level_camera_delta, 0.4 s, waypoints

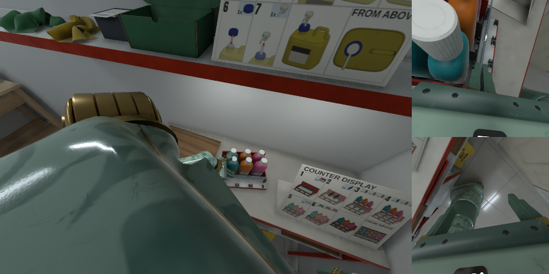R 399 604 -113, 0 100 0, 55 0 -84, 110. L 139 711 302, 69 72 -5, -7 0 -100, 3. Base. Head 57 51. Camera 791, 0 78 62, 100 0 0

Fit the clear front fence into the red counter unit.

L499510500500500499497 B500500500 E500500
